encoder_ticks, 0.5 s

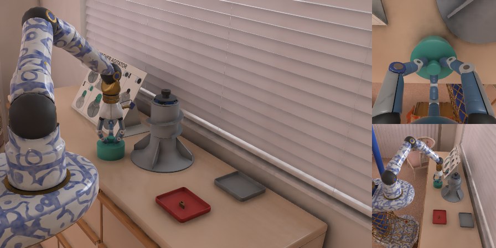R joints -70 56 -44 95 49 49 124, 444 319 68, 0 0 -100, -48 -88 0, 28, tips 0 -23 147, 18 10 147, -20 11 147. Torso joints 533. Base. Camera -245 -929 741, 59 71 -39, 78 -62 7
1255,2687,1553,3131,2604,2608,3458,28,0,-23,147,18,10,147,-20,11,147,533,0,0,2048

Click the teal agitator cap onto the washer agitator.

1228,2611,1499,3125,2539,2684,3495,9,0,-2,137,-5,-3,132,7,-4,131,533,0,0,2048
